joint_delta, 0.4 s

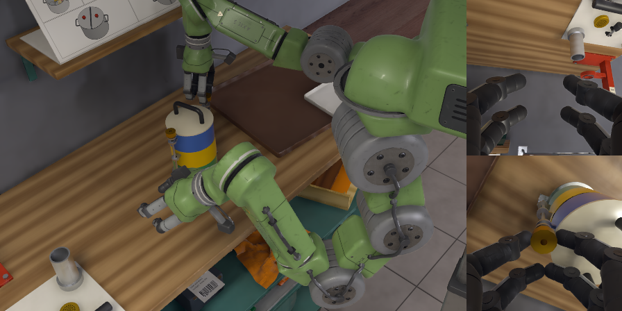R joints -12 29 60 23 129 137 30, 635 -72 198, 7 3 -100, -36 93 0, 20, tips 18 -18 146, 18 18 146, -18 7 143, -18 -7 143. L joints 39 -16 35 139 149 149 15, 420 322 277, 75 1 -67, -2 100 0, 35, tips 18 26 147, 18 -26 146, -18 -26 146, -18 26 146. Torso joints 735. Base. Camera -103 784 997, 45 -59 -67, -83 -56 -6

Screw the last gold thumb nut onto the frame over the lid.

R500500488506507490507485t500509497i500489497m500499499r500501499 L498502499498499499501501t500501500i500500501m500500501r500500501 B500500500
